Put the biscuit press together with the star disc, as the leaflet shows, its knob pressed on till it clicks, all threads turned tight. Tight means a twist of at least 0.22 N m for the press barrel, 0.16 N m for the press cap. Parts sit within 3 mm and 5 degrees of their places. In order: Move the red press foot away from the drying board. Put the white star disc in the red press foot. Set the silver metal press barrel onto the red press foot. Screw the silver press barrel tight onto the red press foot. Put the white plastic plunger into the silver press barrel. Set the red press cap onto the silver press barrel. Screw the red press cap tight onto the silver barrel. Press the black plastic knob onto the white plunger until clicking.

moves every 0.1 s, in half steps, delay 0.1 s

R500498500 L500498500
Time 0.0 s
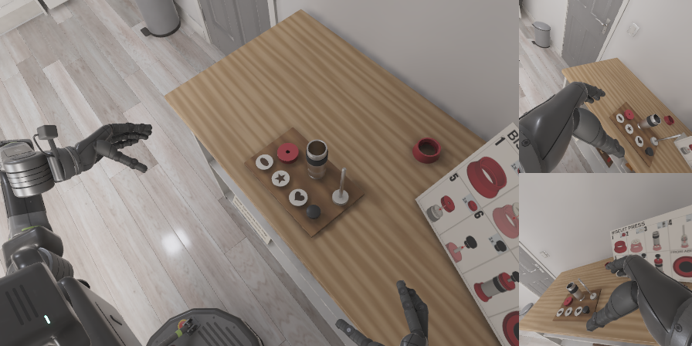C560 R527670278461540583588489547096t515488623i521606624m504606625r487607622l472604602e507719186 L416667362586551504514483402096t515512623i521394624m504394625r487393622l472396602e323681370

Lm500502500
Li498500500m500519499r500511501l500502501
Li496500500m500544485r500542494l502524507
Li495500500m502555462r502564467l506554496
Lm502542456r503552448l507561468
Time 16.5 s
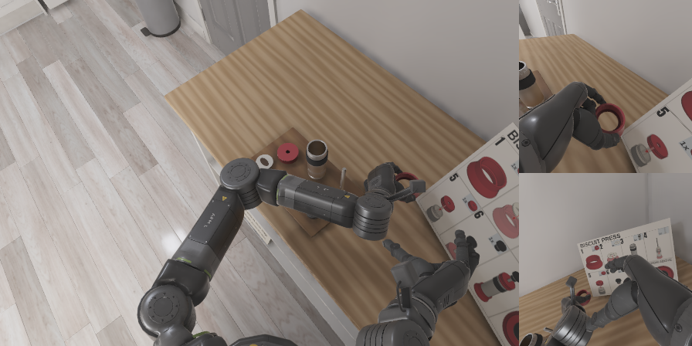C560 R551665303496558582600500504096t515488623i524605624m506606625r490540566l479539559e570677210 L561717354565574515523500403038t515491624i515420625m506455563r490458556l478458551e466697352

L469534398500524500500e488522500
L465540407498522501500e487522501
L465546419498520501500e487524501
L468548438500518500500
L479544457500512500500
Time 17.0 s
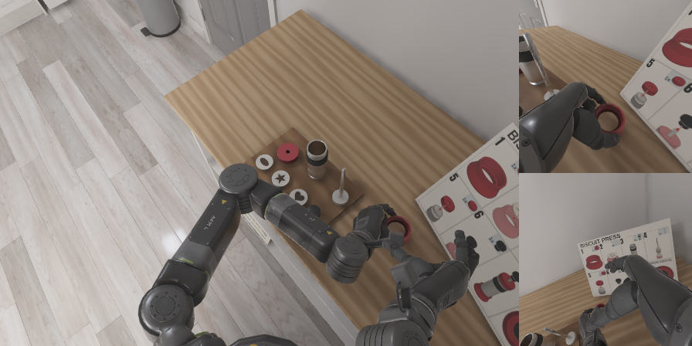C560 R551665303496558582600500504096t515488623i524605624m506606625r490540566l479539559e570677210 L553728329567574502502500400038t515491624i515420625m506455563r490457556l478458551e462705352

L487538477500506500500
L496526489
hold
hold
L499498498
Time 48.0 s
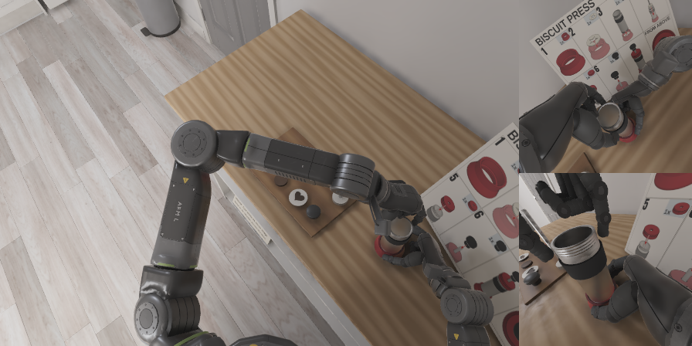C560 R553735325432564536546499589057t516509624i524579626m507584625r490543556l478541551e563718209 L552705326505598482404500471037t515489624i515417625m506457574r490460565l479461559e451656352

L498496496500410500500e545452461
L498496496501408502500
L499498494501408502500e570456445
L498498492501406502500
L499498494501408502500
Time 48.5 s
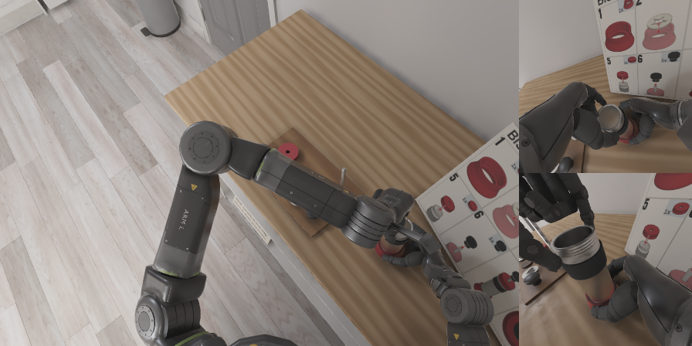C560 R553735325432564535546499589057t516509624i524579626m507584625r490543556l478541551e563718209 L552705326516598491454499411037t515489624i515417625m506457574r490460566l479461559e462643342

L499500494499408503500e582488437
L501498493499408503500
L501498493501410502500
L499500494501416502500
L499500494499434503500e550514459
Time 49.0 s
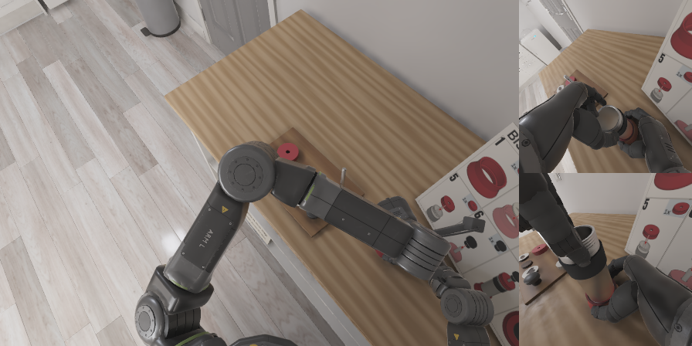C560 R553735325432564536546499589057t516510624i524580626m507584625r490543556l478541551e563718209 L552705325517598505532500405037t515489624i515417625m506457574r490460566l479461559e481641327

L500498496498452501500
L498496496500474500500
hold
hold
hold
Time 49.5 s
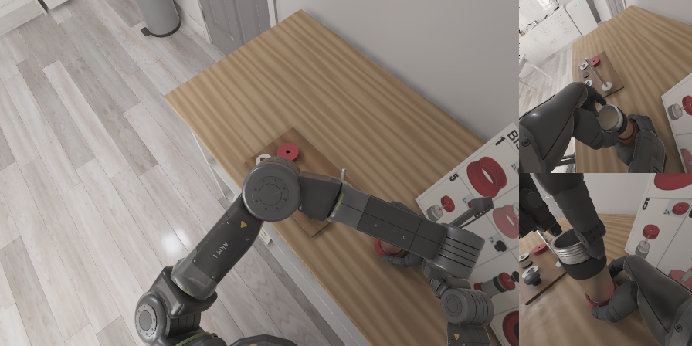C560 R553735325432564536546499589057t515510624i524580626m507584625r490543556l478541551e563718209 L552705325513599511564500424037t515489624i515417625m506457574r490460566l479461559e488643321

L500498500500502500500t500496500i500504500
Lt500495500i500505500
L500498500500502500500i500505500
L497498499500504500500t500496500i500505500
Lt500501500i500505500
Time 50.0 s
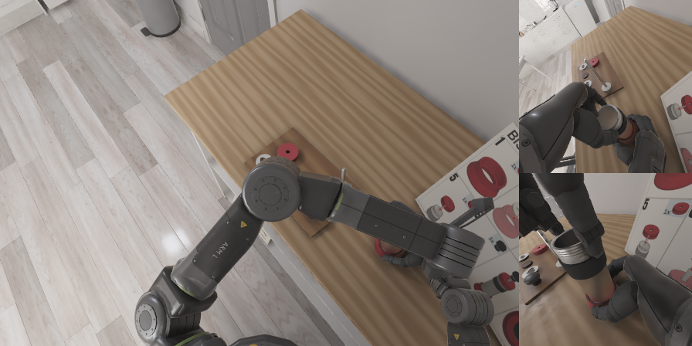C560 R553735325432564536546499589057t516510624i524580626m507584625r490543556l478541551e563718209 L552705325513599511563500422031t515486624i515422625m506457574r490460566l479461559e488643321

Rt502530495 L497498499500504500500t500501500i500501500
L497498499500504500500t500491499i501508499m500500499r500500499
L499498498500508500500t501481497i502516497m500500497r500500497l500500497
L499498498500516500500t501475495i502522495l501500497
L497498499500530500500m500500497r500500497
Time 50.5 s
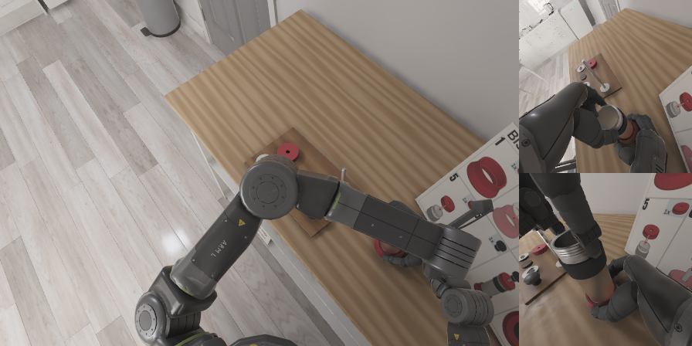C560 R553735325432564536546499589057t516510624i524580626m507584625r490543556l478541551e563718209 L552705325513599510559500419029t516484624i515425625m506457572r490460564l479461558e488643322

L496498502499552498500t501475495i503524494m500500497r500500497l501499498
L497498504499570498500t501476495m500500497l500500498
L497498504500582500500m500500497r500500497l500500498e439490547
L497498504502588499500m500500497r500500497l500500498
L497498504500590500500e426506557
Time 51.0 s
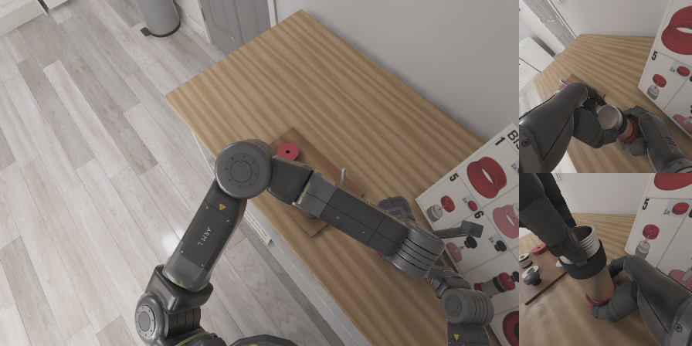C560 R553735325432564536546499589057t516509624i524580626m507584625r490543556l478541551e563718209 L552705325517599501508500400028t516484624i516425625m506457568r491460560l479460554e478640330

L497498504500590500500i502523494m500500497r500499498l500499498
L499498503499590498500e427528558
L499498503499590498500
L499498503500590500500t500476495m500499498r499499499l500499499
L501498502500592500500e448548542
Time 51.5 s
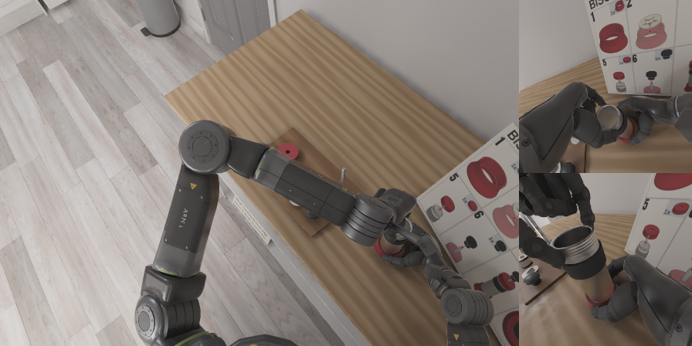C560 R553735325432564536546499589057t516509624i524579626m507584625r490543556l478541551e563718209 L552705325512599489434500425028t516484624i515425625m506456564r491459558l479459552e459645344

L504500503499590498500
L504500503499588498500r500499499
L503498501497586499500
L503498501498586501500e513568520
L503500501498588501500
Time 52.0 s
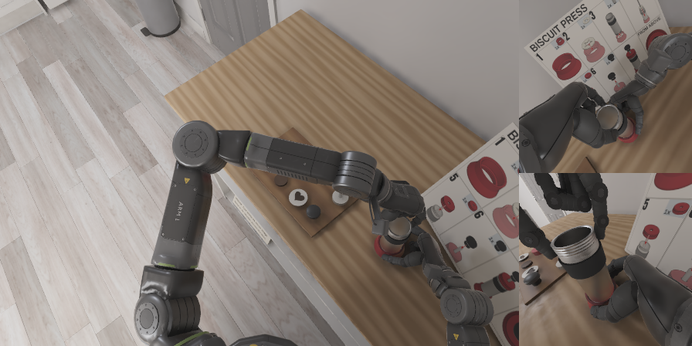C560 R553735325432564536546499589057t517509624i524580626m507584625r490543556l478541551e563718209 L552705326500599484400500501028t516484624i515425625m506455563r490458556l478459551e452661354

L504500498498588501500
L503500496498592501500
L503500496498592501500e579532477
Rt499531494i498485497m499486498 L502500495498592501500
L502500495498590501500
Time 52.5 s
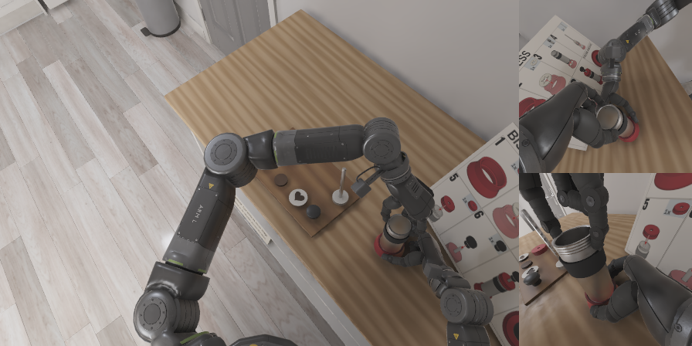C560 R553735325432564536546499589057t518509624i524580626m507584625r490543556l478541551e563718209 L553705326489599488425500566028t516484624i515425625m506455563r490458556l478459551e464671352

L501500493501588502500t499476495r500499499e599502443
L501500493501582502500
Rt498530495 L499500494501568502500e580488438
L500500496499548503500
L499498498501526502500
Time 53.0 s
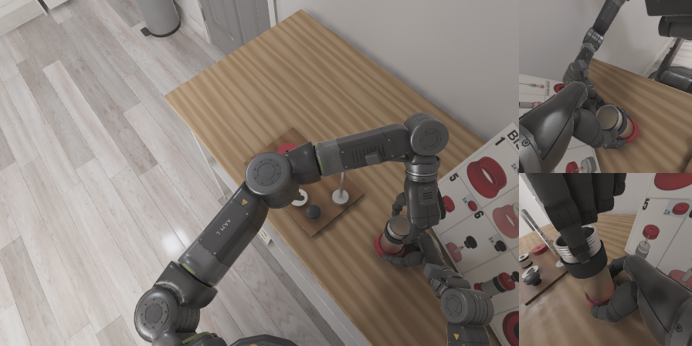C560 R553734325432564536546499589057t517510624i524580625m507584625r490543556l478541551e563718209 L553705325484599497484501599028t515484624i515425625m506455563r490457556l478459551e485671339

L497500499501510502500
L497498499
hold
hold
L499498498502498499500t500485498i502515498
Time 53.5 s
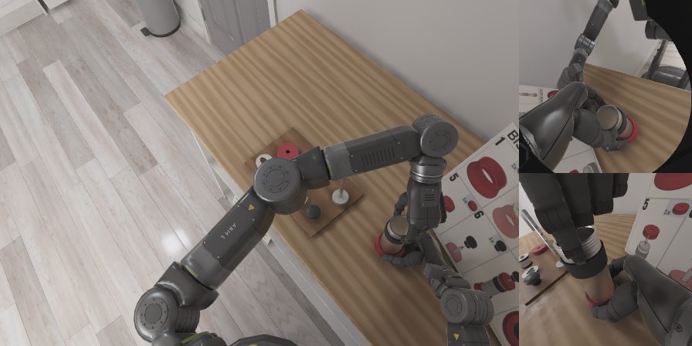C560 R553734325432564536546499589057t517510624i524580625m507584625r490543556l478541551e563718209 L553705325483598498492501600028t514484624i515425625m506455563r490457556l478459551e490671335

Lt500498500i500503500
L497500499500496500500t500501500i500499500
L498500501500494500500t500502500i500499500
L498498501500484500500t500502500i500499500
L497498499500470500500t500503500i500499500
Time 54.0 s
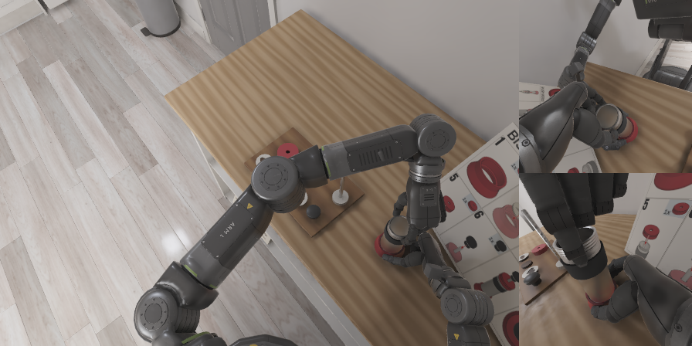C560 R553734325432564536546499589057t516510624i524580625m507584626r490543556l478541551e563718209 L553705325483599498488500599032t515485624i515421626m506455563r490457556l478459551e488671337

L498498501500448500500t500505500i500496500m500501503r500501502l500501502
L496498502500430500500t500503500m500501507r500501504l501503503e425498555
L496498502500416500500i500496500m500502507r500503505l500502505
L496496500499410498500i500499500m500500506r500501506l500501503
L496498500499408498500m500500505l500500502e410484540
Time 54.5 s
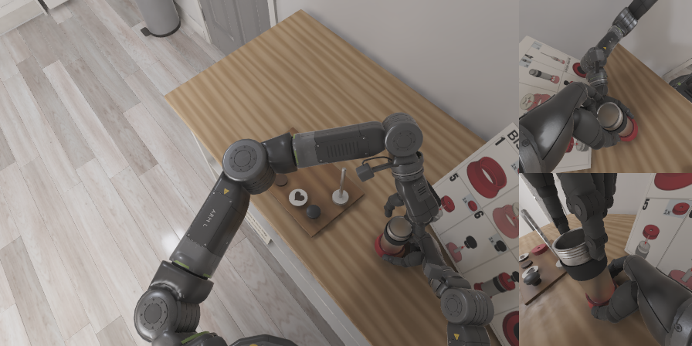C560 R553735325432564535546499589057t515510624i524580625m507584625r490543556l478541551e563718209 L553706326486598490437499578037t514489624i515416626m506457570r490460560l478461555e473671348

L495496498499410498500i500501500m500499504r500500504l501500502
L496498497500408500500e429460516
L496498497500408500500r500500502l500500502
L496496497499412498500l500500502
L495498496499412498500e478440485
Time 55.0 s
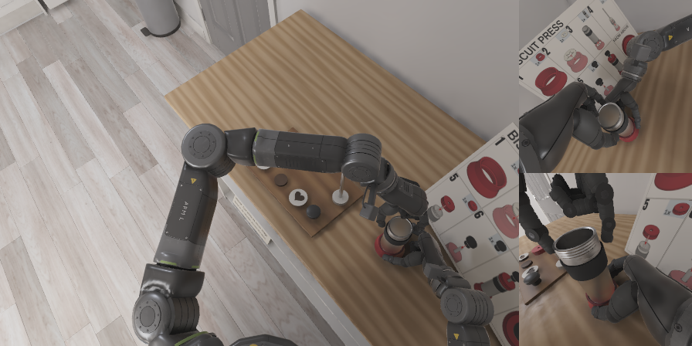C560 R553735325432564535546499589057t515510624i524580625m507584625r490543556l478541551e563717209 L552705326498599483400500509037t515489624i515417626m506456574r490460565l479461558e454663354

L497498495500412500500
L497498495500412500500
L497496495500410500500
L497496495500408500500
L497498495500408500500e560452451
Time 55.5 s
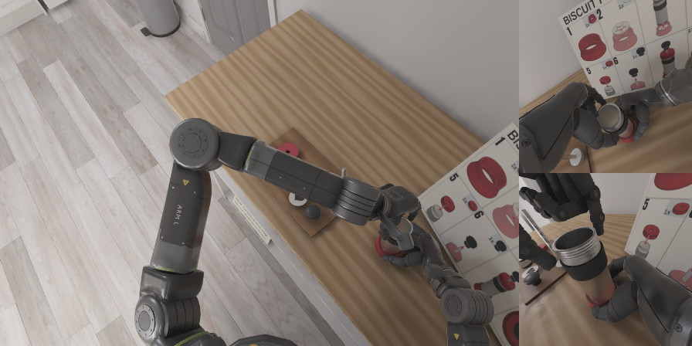C560 R553735325432564535546499589057t515510624i524580625m507584625r490543556l478541551e563718209 L552706326511598486423500437037t515489624i515417626m506456574r490460566l479461559e453649348

L498498496500408500500
L499498494501408502500
L499500494499408503500e580478438
L498500492499408503500
L499498494500408500500
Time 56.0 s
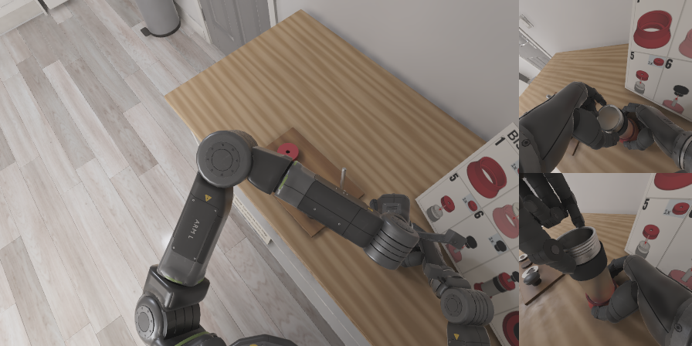C560 R553735325432564536546499589057t515510624i524580625m507584625r490543556l478541551e563718209 L552706326518598498492500400037t515489624i515417626m506456574r490460566l479461559e470640335

L501500493500410500500e576510442
L501500493498418501500
L499498494499434503500
L498498496499454503500
L498498496500474500500
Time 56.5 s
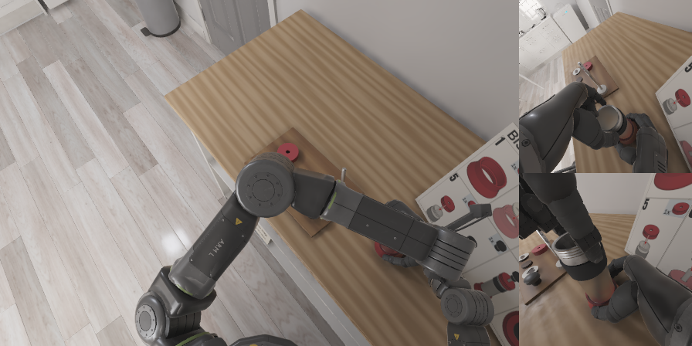C560 R553735325432564536546499589057t515510624i524580625m507584625r490543556l478541551e563718209 L552705325514598510558500418037t515489624i515417626m506456574r490460566l479461559e486641323

hold
hold
Lt500499500i500501500
L500500500500502500500t500495500i500504500
L500498500500504500500
Li500505500
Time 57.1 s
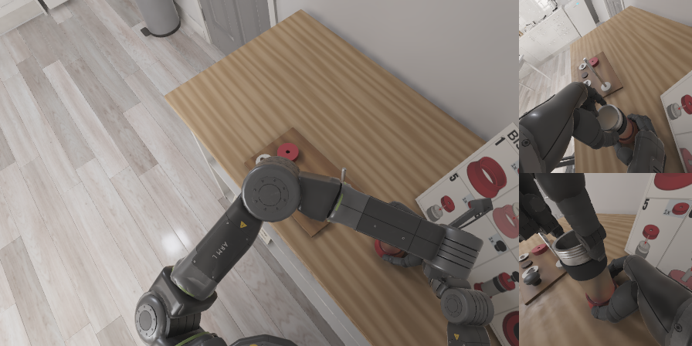C560 R553735325432564536546499589057t515510624i524580625m507584626r490543556l478541551e563718209 L552706325514598511563500423034t515487624i515419626m506456574r490460566l479461559e488643321

L497498499500504500500t500501500i500505500
L497498499500504500500i500505500
L497498499500504500500t501500500i500501500
Rt502530495 L499498498500506500500t501490499i501509498m500500499r500500499l500500499
L499498498500516500500t501481497i502517496m500500497r500500497l501500497
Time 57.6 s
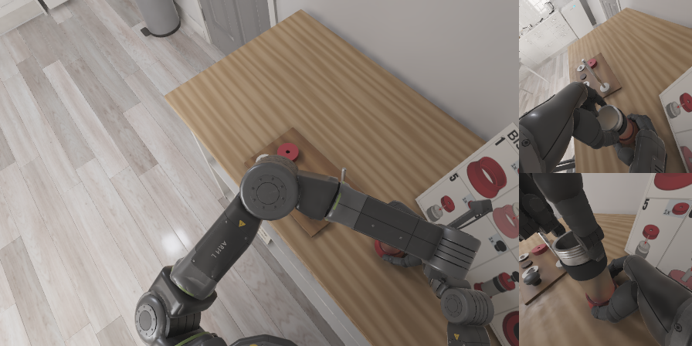C560 R553735325432564536546499589057t515510624i524580625m507584626r490543556l478541551e563718209 L552706325514598511561500420032t515487624i515423626m506456574r490460566l479461559e488642322

L497498499500530500500t501476495i503523494e481488511
L496498502500552500500t501477496m500500497r500500497l501499497
L496496502500570500500t501477495i503524494m500500497r500500497l501500498
L497496504499584498500m500500497l500500498e438490550
L497498504499588498500m500500497r500500497l500500498
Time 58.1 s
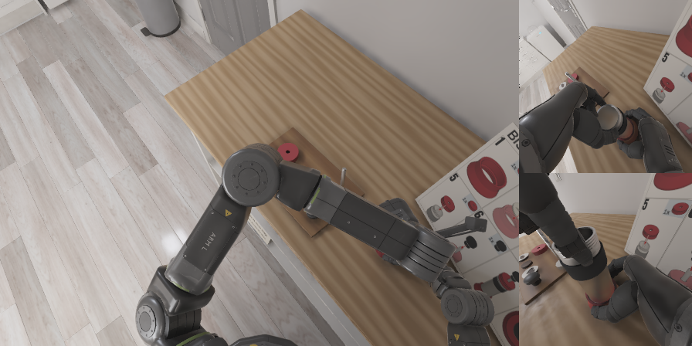C560 R554735325432564536546499589057t516510624i524580625m507584625r490543556l478541551e563718209 L552706325517599502515500401029t516485624i515425625m506456569r491460561l479461555e477639329

L496498502500592500500m500500497l500500498
L498498501500592500500m500500497r500500497l500499498e425518559
L499498503500592500500
L499498503499592498500i502523495m500500497r499499498l500499499
L499498503499592498500e437544551
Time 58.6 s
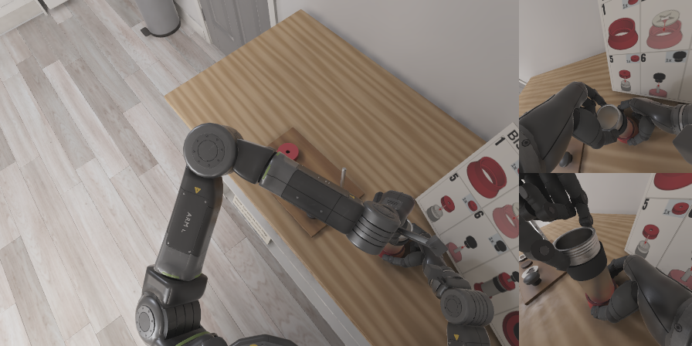C560 R553735325432564536546499589057t516509624i524579625m507584625r490543556l478541551e563718209 L552706325514599490445500416028t516484624i516425625m506456565r491460558l479460552e462642341

L501498502497590499500
L501498502498590501500t499478496i503525494m500499499r500499499l500499499
L503498501498588501500
L503498501499586498500e501570527
L503498501497586499500i503524494r500499499
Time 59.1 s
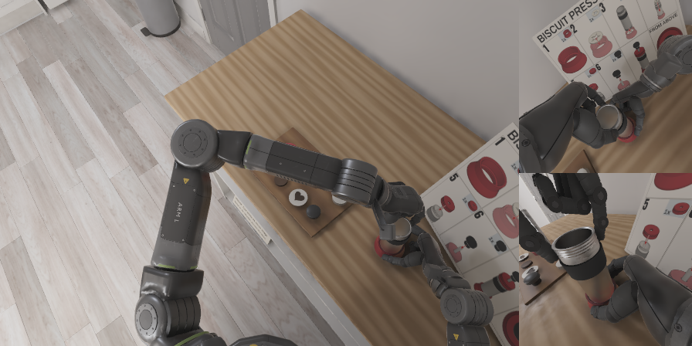C560 R553735325432564536546499589057t516509624i524579625m507584625r490543556l478541551e563718209 L552706325503599483402499480029t516484624i515425625m506455563r490458557l478459551e451655351

L500498500498588501500
L502500499498592501500
Rt499531495i499486498 L503500496498594501500
L502500495498592501500e578528475
L502500495498588501500
